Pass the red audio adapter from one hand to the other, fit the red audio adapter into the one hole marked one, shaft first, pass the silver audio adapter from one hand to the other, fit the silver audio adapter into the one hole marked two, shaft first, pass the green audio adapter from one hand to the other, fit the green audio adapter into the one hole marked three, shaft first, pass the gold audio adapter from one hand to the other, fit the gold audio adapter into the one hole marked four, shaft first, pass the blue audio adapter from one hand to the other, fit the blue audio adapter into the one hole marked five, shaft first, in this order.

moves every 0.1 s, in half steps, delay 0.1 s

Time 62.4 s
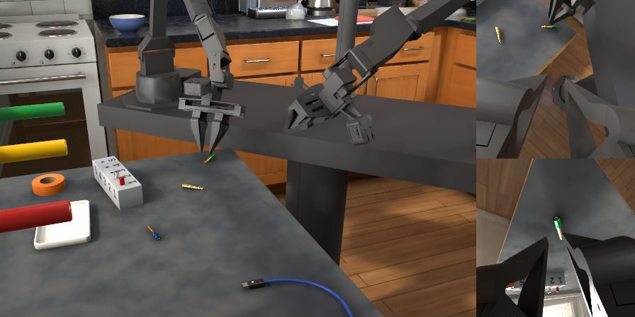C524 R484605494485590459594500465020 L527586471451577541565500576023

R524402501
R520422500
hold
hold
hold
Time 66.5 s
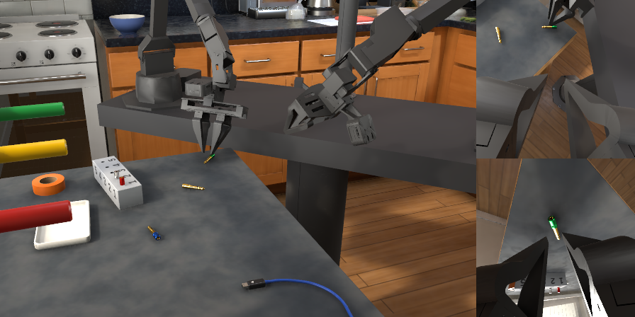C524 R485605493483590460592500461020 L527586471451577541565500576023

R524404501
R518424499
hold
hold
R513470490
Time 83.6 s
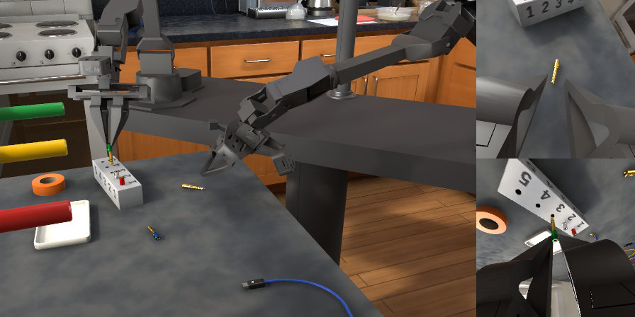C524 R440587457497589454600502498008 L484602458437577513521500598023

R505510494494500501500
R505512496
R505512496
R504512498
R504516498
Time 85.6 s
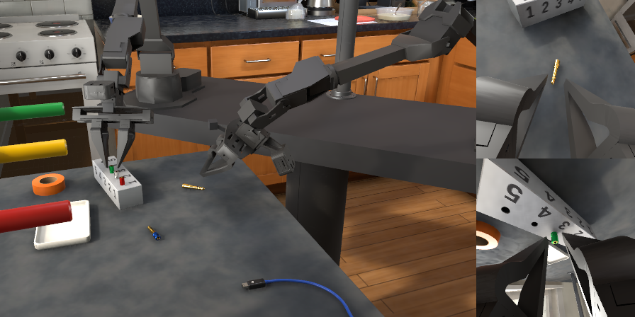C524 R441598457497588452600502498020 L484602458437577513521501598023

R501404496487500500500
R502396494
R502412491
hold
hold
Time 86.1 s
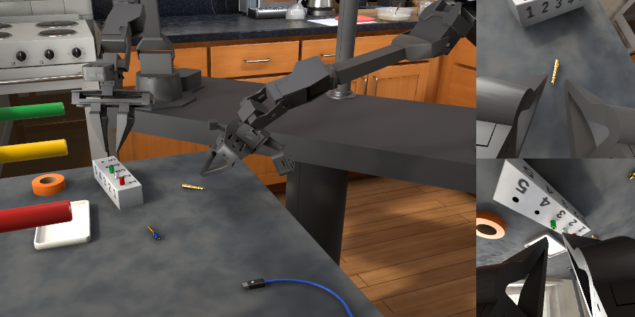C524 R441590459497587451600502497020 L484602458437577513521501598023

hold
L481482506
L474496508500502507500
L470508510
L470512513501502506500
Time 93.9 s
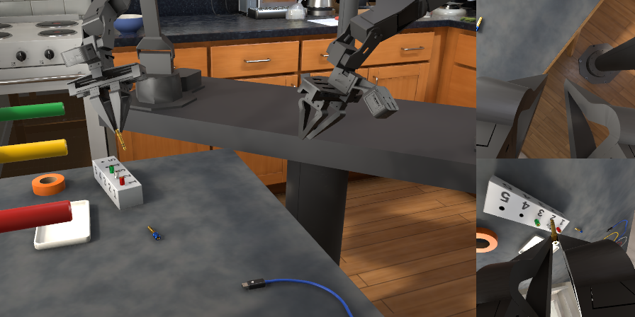C524 R443582461516587454597477490008 L533582451463593505569524569023

R468510509498490539500 L579486514463528480500
R479520504498492526500 L578486513463528480500
R487524500498496516500 L576486512464528481500
R496520499 L570486510468528483500
L561486508471524486500
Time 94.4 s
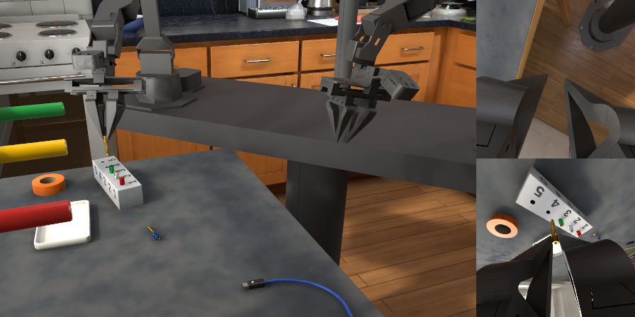C524 R437586463497590455600500495008 L550584453480597487584524548023

L541484506479518492500
hold
hold
hold
R500498497496500499500
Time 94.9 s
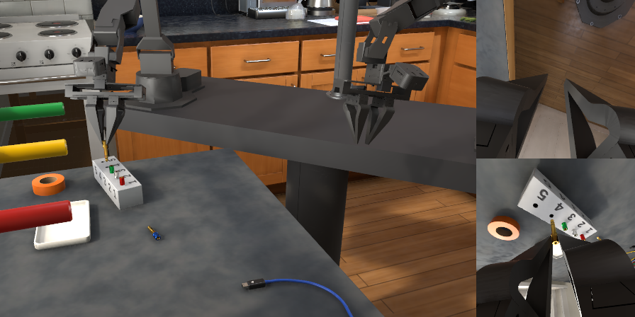C524 R437588463496590456600502495008 L558585454486596477591521535023

R495504496494502498500
R495508496
R492510497494502498500
R494512498
R495514496
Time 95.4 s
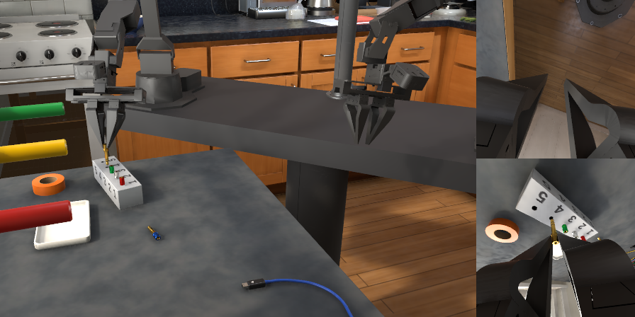C524 R437590463497589454600501495008 L558585454486596477591521535023

R497514498
R497514498
R498514499
R497518500
R497520500497498500500
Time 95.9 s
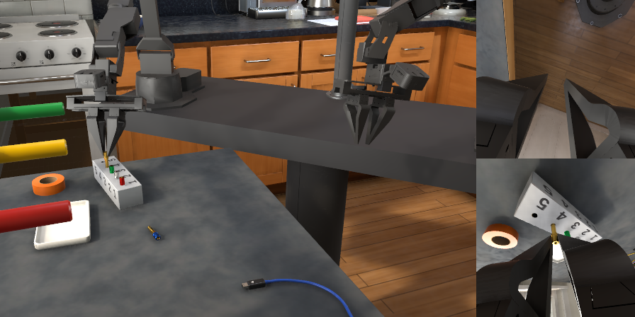C524 R436595463497589454600500494008 L558585454486596477591521535023

R497522500
R497524500
R496522502
R496514502
hold
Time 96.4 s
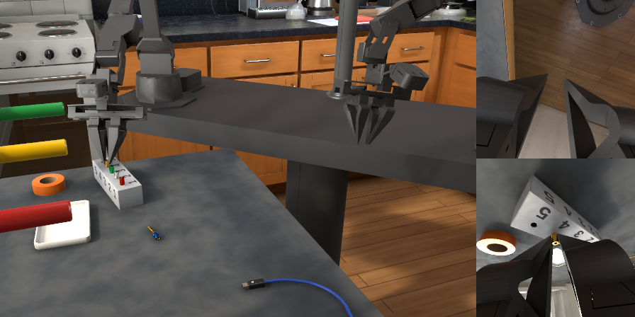C524 R437599463497588453600500495008 L558585454486596477591521535023

hold
R498494496497500500512 L497488500494506501500
R500480490494502501500 L497496500488510496500
R500472487493502500500 L497496500482516494500
R500466487 L498498503479518492500
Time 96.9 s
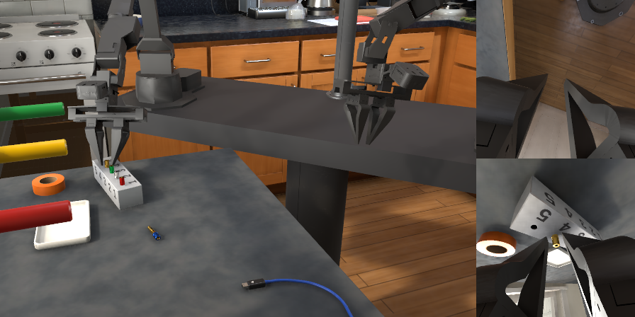C524 R436600463497588453600501495020 L558585454487596475592521533023

R500444490 L498496503479520492500
R502420491490500500500 L496494502476522492500
R512404477487494500500 L497494500476522492500
R528406456487490500500 L496492502476522492500
R547426428487482500500 L497492500476520492500
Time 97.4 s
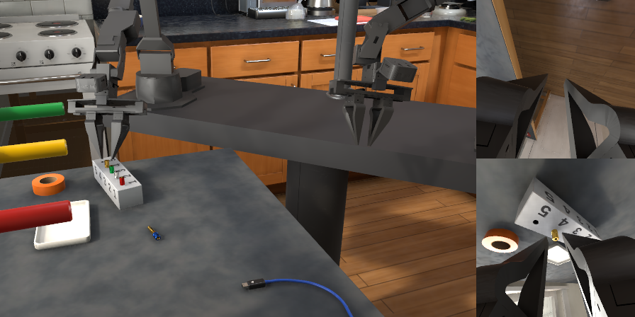C524 R437595464497588453600500495020 L558585454489592463597519518023

R565446404489476502503 L497492500476520492500
R577470387489472502500 L497492500476522492500
R580484380492472501500 L496492502476522492500
R581492378490472500500 L496492502476522492500
R578500379490472500500 L496492502476522492500
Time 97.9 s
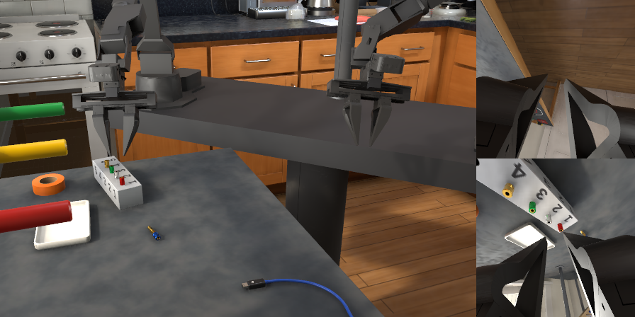C524 R447589448504586450600501509023 L558585453489586451599513502023

R576510382488474499500 L497492500476520492500
R575518386487474500500 L497492500478520493500
R567516400486478499500 L497492500478520493500
R557508418488482499500 L496492502482518494500
R539494442488488499500 L496492502485512496500
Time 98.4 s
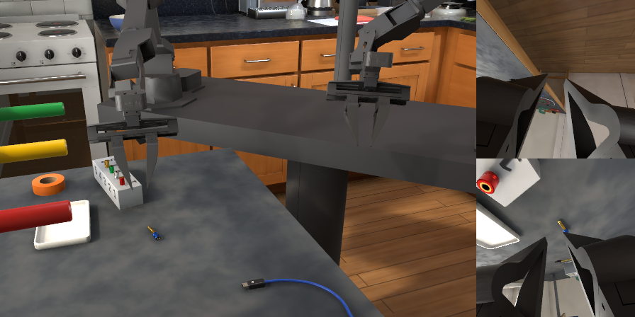C524 R461596427512585448596502527023 L558585453487579440599506486023

R522482464491494498500
hold
hold
R508484479491500498500
R510498473491502498500
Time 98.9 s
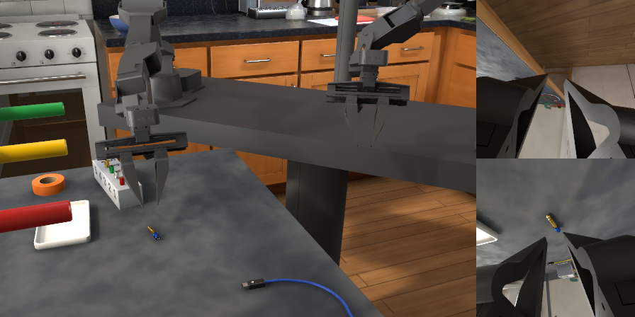C524 R465599421515584448595502531023 L558585453486575436598503481023

R511512468491504498500
R514514468491504498500
R513510472
R512502474
R510492477
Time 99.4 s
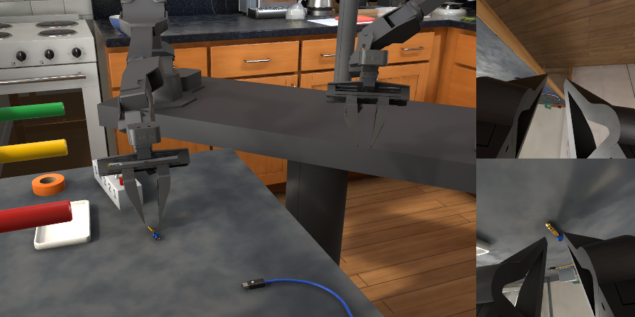C524 R466607419514584447596502529023 L558585453486575436598503481023

R507484480
R508476483
hold
hold
R508472486491500498477
hold
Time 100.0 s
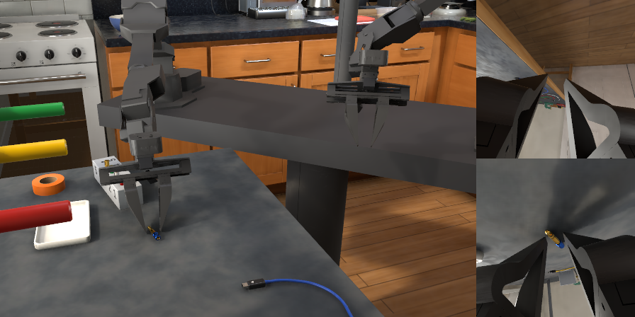C524 R466610418514583447596502529023 L558585453486575436598503481023

hold
R508474489
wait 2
R509440492
R514408495491502498500
R534388498492508497500
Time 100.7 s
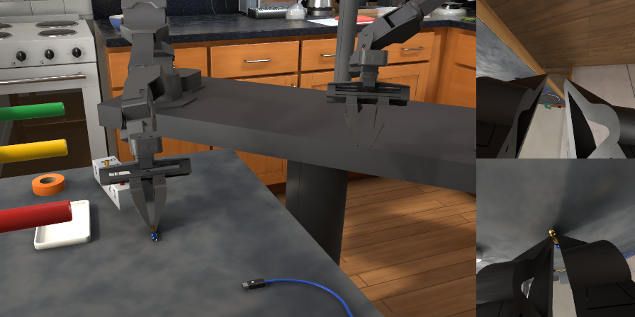C524 R466610418514583447596502529006 L558585453486575436598503481023

R560378500491514496500
R590416513498520496500
R613456522503522500500
R627468527502526501500
R630466527496528502500
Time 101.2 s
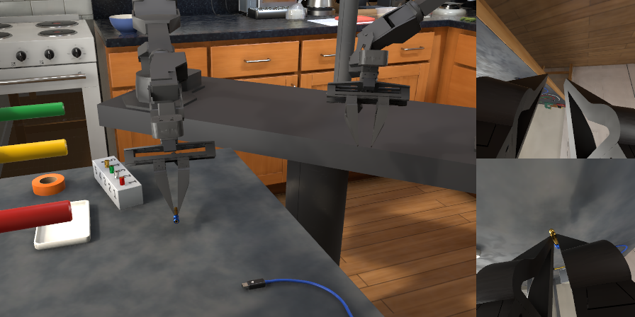C524 R478603422508586449599500515006 L558585453486575436598503481023

R627470527493530502500
R624472525489532502500
R616474522484530501500
R606478519483528500500
R580490510483520500500
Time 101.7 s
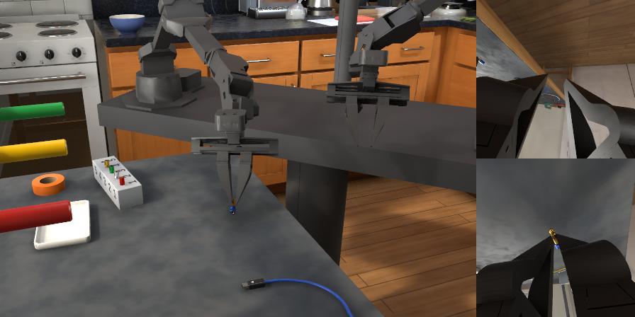C524 R502603429495585448600501491006 L558585453486575436598503481023

R553500500486512499500
R526510495
R508512493493502500500
R502502491
hold
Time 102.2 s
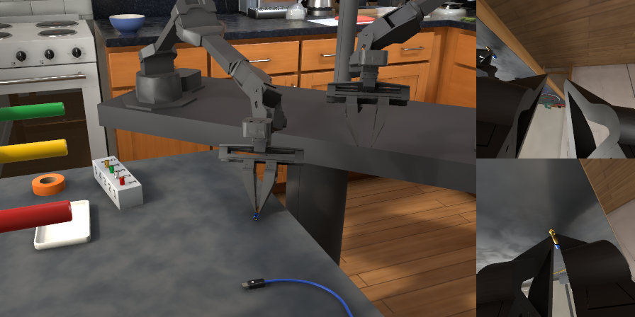C524 R510609431490583444599501484006 L558585453486575436598503481023

hold
hold
R506470492495500496515
R507458488494500495500
R505456486492500494500
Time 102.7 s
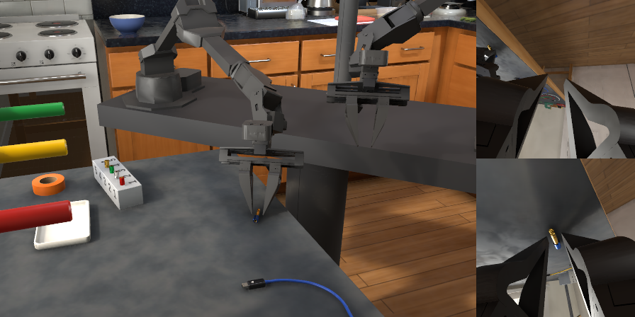C524 R510609431491582444599501485020 L558585453486575436598503481023

R507450488
R509430494
R509406502
R498382513498500493500
R485366526503500492500 L492494501
R465368546514500488500 L470496490503498500500
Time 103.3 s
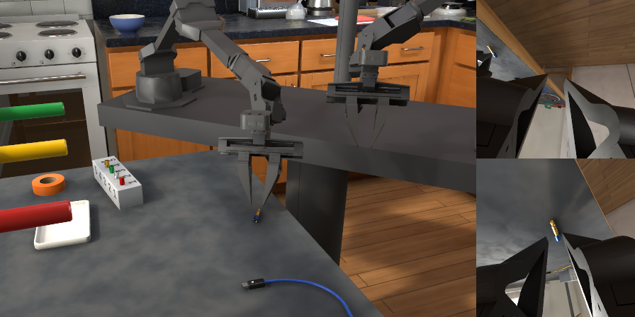C524 R510605433491583445599500484021 L558585453486575436598503481023

R446378562522502484503 L444500478504494498500
R429384572527502480500 L410502463508490496500
R424390578531502476504 L389508452510486493500
R425392584529500472500 L377512448515488494500
R429394589528500469500 L370514447518490496500
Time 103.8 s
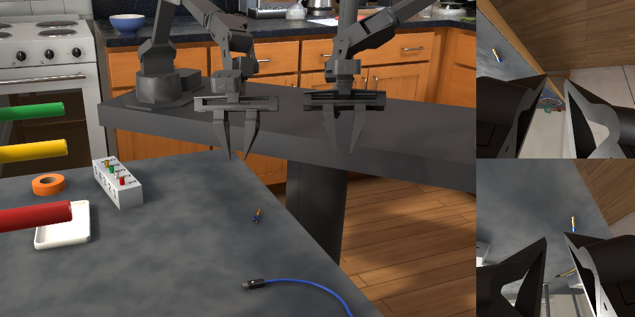C524 R499588448499593464599495484025 L545588449493579439599497485023

R433396590525498464500 L368514449520494500500
R435398591523498462500 L370512450519496504500
R436400589521498458503 L374510451518498509500
R437404588517500458500 L382508454519502512500
R444412578512500461500 L394502458516504515500
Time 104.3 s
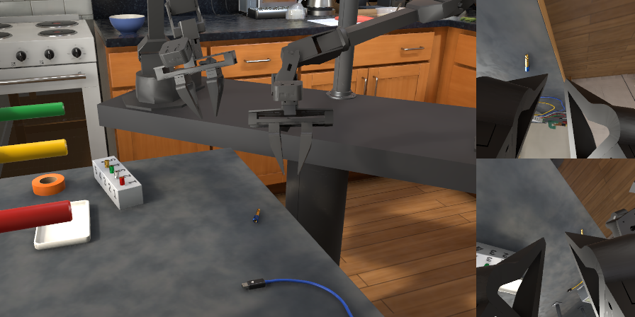C524 R486574466522596485596476483028 L521595440496586450599496487023

R455424564505502466500 L412496464514504515500
R473442542501500476500 L439488474
R489458524498500486500
L480476490501500508500
R502472504 L488474493
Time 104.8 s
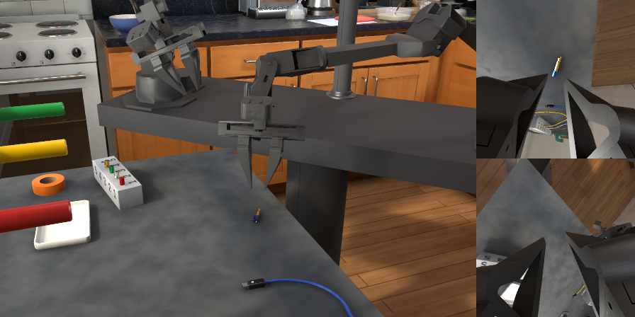C524 R478567476538592491590461480028 L509598436492590457599502485023

hold
L492478491
L492492487498500506500
L493508482
L496526479
L500536477
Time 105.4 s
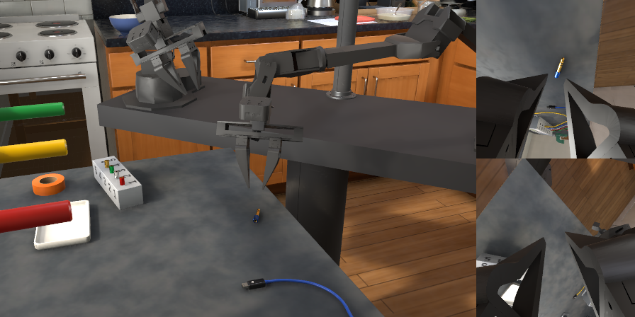C524 R479567476538592491590461480028 L507599436490590457599503484023

L501532478
L500522483
L498510486
L496502489
hold
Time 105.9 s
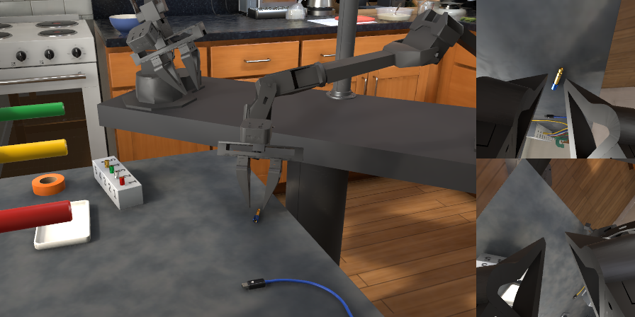C524 R479567476538592491590461480028 L508608434490590457599503484023

L497490490
hold
L496482489498498503477
hold
hold
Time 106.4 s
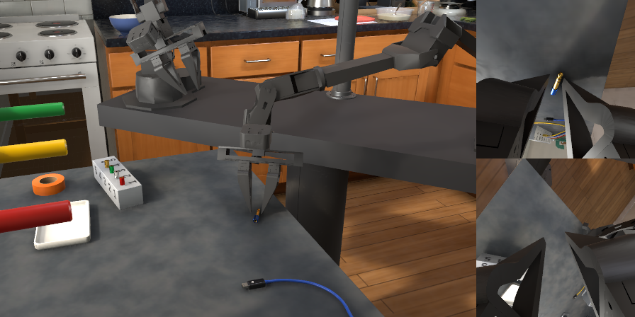C524 R479567476538592491590461480028 L508609434490590457599503484006

L494480491499498504500
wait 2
L487438498498500509500
L479402504496502512500
L477382510490504513500
L474372518482508517500
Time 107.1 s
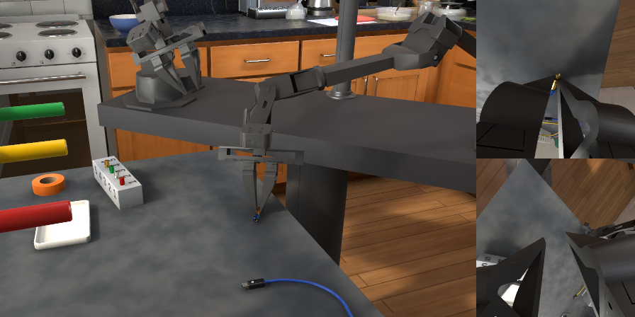C524 R479567476538592491590461480028 L509608434492590457599501484005

L470382533474516518500
L470402547468522516500
L468418553464528515500
R501474498 L468424556462530517500
R502474487494500495500 L466424555462532517500
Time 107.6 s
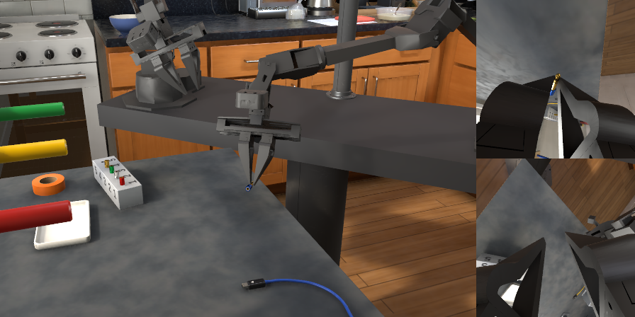C524 R479567476538592491590461480028 L505597440483581444596502473005

R508476473494500491500 L468424553464534518500
R511476458494498485500 L468426553466536519500
R514480448494496481500 L469426554467538520500
R517484440497496478500 L468426556470540520500
R520492437498494476500 L467426560473542520500
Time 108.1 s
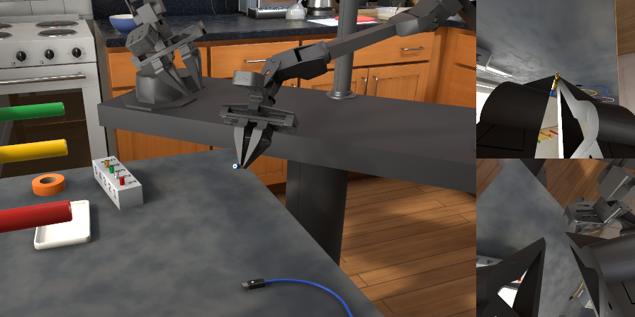C524 R481566471545589492587454482028 L501593450463565434587499451005

R520504437501494476500 L467426560474544518500
R520514440501494476500 L469426562477544518500
R518518446501494478500 L468424559480544517500
R516518452500496483500 L468424553482540517500
R513512460499496484500 L462428531486530515500
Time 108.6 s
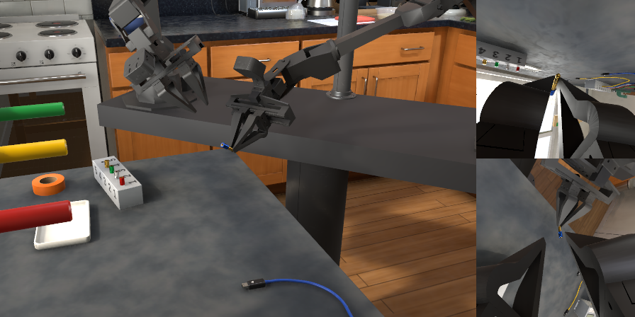C524 R484571462557582497581444483028 L497589459443554437572495431005

R510506467497496488500 L461434508492520511500
R504496475 L468442496
L474446491
L484456488498500509500
hold
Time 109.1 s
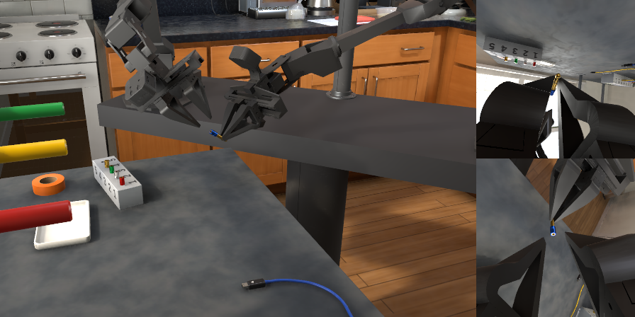C524 R486577458562579501578439483028 L492584463433549443562493421005

hold
R509492494496500495500
R520506500499500492500
R524514501500502490500
R526516505502500491500
R525510504
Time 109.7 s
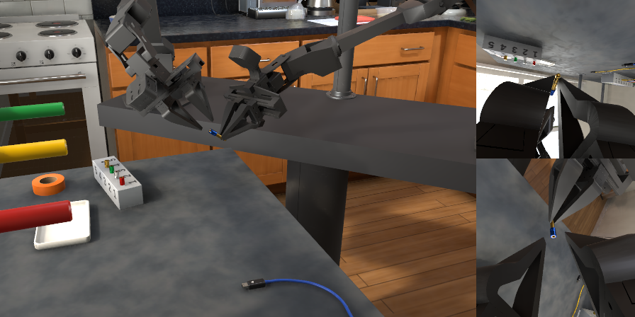C524 R487579457564577501576437482028 L492584463433548443562493422005

R519502502
R514496501
hold
hold
R508488499497500498473
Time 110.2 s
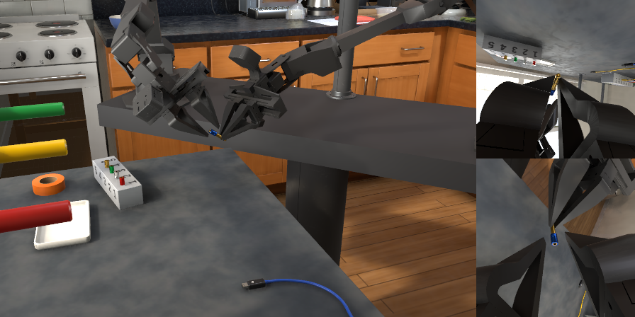C524 R490582458565576502575436481028 L492584463433548443562493422005

hold
hold
hold
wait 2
L491460498500500507515
L490456500
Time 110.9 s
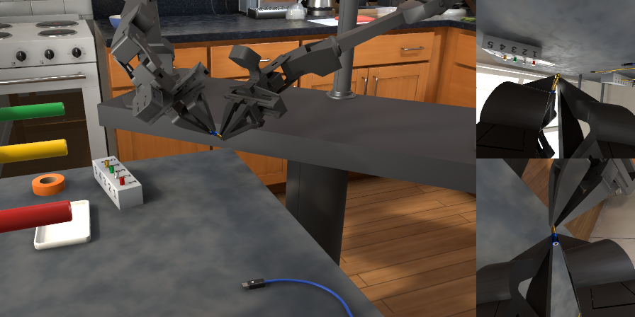C524 R490582458565576501574436481008 L492584463433548443562493422005

hold
R504482498 L492452504500500510500
R487458488492500501500 L502444514
R466432479488504503500 L516432525
R440426480480508513500 L538420533
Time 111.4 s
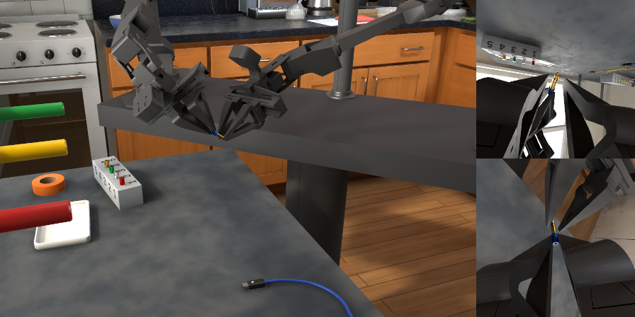C524 R489582458565576502575436481008 L492584463434549443562493422020

R418430489474514521500 L554410538
R407436501467516530500 L573412530498504509500
R406450512466516535500 L588416516500502507500
R407458518466512539500 L598418506
R406462519464510541500 L600422500500502507500
